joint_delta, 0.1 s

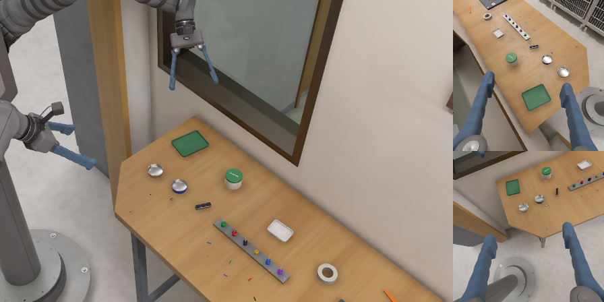R joints 78 54 -53 143 -129 95 14, 420 -93 289, 47 50 -73, 71 -70 -3, 124. L joints 131 -2 143 86 51 93 -170, 638 285 255, 34 -63 -70, -94 -28 -21, 124. Camera 935 -990 1386, -9 67 -74, 97 22 8

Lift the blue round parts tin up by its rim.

R500500501500501499500500 L426411480455544519547500
